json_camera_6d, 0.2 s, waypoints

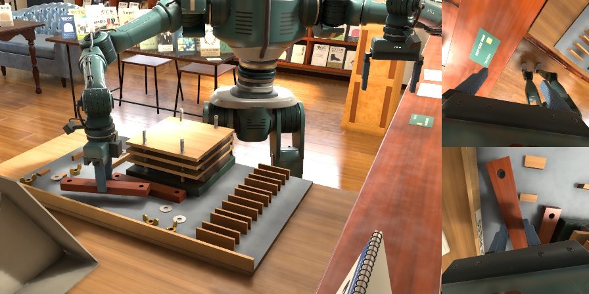R -283 88 1116, -2 91 42, 12 -41 90, 33. L 433 -157 1178, -1 91 42, -99 -7 11, 110. Base. Camera 603, 2 -91 -42
{"right": {"position": [-0.283, 0.088, 1.116], "rotation": [-0.993, -0.068, 0.098, 0.117, -0.412, 0.904], "gripper": 0.033}, "left": {"position": [0.433, -0.157, 1.178], "rotation": [-0.128, 0.412, -0.902, -0.992, -0.066, 0.111], "gripper": 0.110}, "base": [0.000, 0.000, 0.000]}

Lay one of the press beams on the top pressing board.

{"right": {"position": [-0.240, -0.015, 1.093], "rotation": [-0.994, 0.029, -0.103, -0.105, -0.419, 0.902], "gripper": 0.000}, "left": {"position": [0.434, -0.157, 1.178], "rotation": [-0.131, 0.410, -0.902, -0.991, -0.071, 0.112], "gripper": 0.110}, "base": [0.000, 0.000, 0.001]}
